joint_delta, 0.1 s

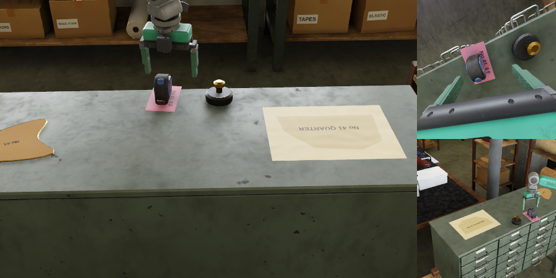R joints -69 60 94 114 -57 -100 -122, 422 74 90, 3 7 -100, 98 -20 1, 110. Torso joints 339. Base. Camera 508 -1096 728, 0 81 -59, 100 -1 -1

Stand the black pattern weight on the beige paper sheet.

R566536500473529504530500
